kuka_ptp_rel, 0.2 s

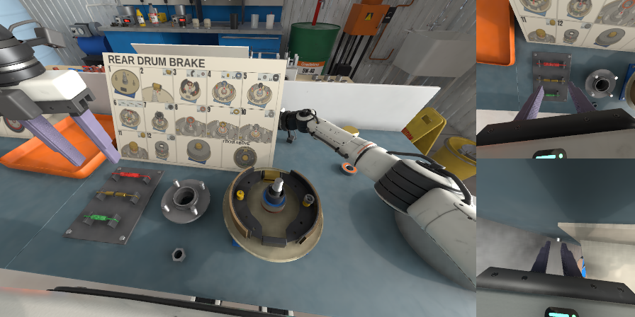R joints 70 12 -74 42 -45 37 -75, 715 56 27, 41 85 -34, -90 44 0, 28. L joints 116 74 -88 117 109 -110 59, 350 340 158, 0 0 -100, 20 -98 0, 64. Torso joints 238. Base. Head 6 47. Camera 149 9 407, 68 7 -73, 11 -99 0

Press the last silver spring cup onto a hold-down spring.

R: PTP_REL {A1 -0.04, A2 -1.06, A3 0.21, A4 -1.33, A5 0.06, A6 0.14, A7 -0.52}
